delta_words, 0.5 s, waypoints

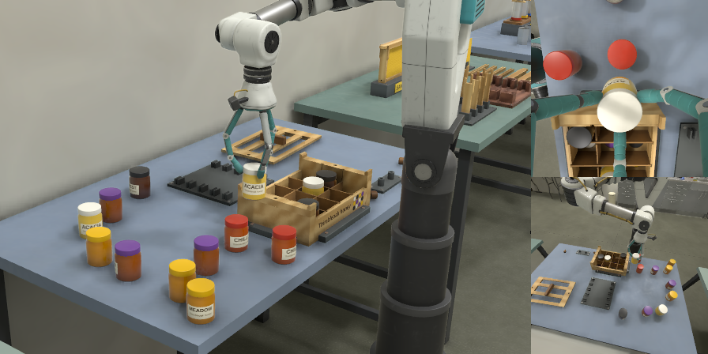R -6 627 1602, 0 100 -1, -42 0 91, 46, tips 0 -29 199, 26 15 199, -26 16 199. Base. Camera 800, 1 37 93, 100 -3 0

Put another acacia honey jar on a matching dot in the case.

R right 146 down 2 away 79 tipright 1 close 14t500512497i484492496m515488495 B500500500
